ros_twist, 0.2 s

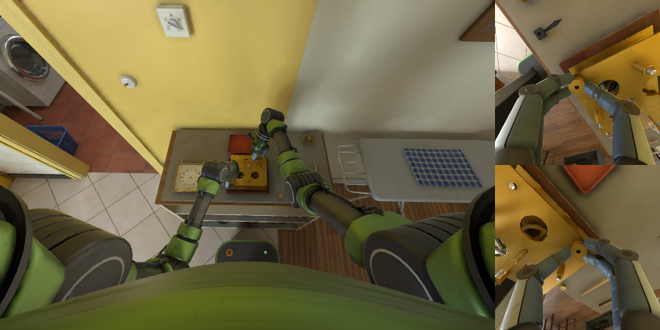R 571 -60 118, 0 -1 -100, 77 -64 1, 17, tips 0 -18 145, 12 17 146, -12 15 146. L 437 76 117, 0 0 -100, 82 -57 0, 16, tips 0 18 144, 12 -14 146, -12 -16 146. Base. Head 0 63. Camera 97 0 953, 45 0 -89, 0 -100 0

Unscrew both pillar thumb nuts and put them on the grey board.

right_twist: {linear: {x: 0.001, y: 0.006, z: -0.003}, angular: {x: -0.01, y: 0.00, z: -1.78}}
right_gripper: {position: 0.020}
right_thumb: {thumb_x: 0.000, thumb_y: -0.011, thumb_z: 0.001}
right_index: {index_x: 0.000, index_y: 0.023, index_z: 0.001}
right_middle: {middle_x: 0.000, middle_y: 0.019, middle_z: 0.001}
left_twist: {linear: {x: -0.004, y: -0.001, z: 0.001}, angular: {x: 0.01, y: 0.00, z: -1.72}}
left_gripper: {position: 0.019}
left_thumb: {thumb_x: 0.000, thumb_y: 0.023, thumb_z: 0.002}
left_index: {index_x: 0.000, index_y: -0.020, index_z: 0.001}
left_middle: {middle_x: 0.000, middle_y: -0.020, middle_z: 0.002}
cmd_vel: {linear: {x: 0.000, y: 0.000}, angular: {z: 0.00}}
head: {pan: 0.00, tilt: 0.00}
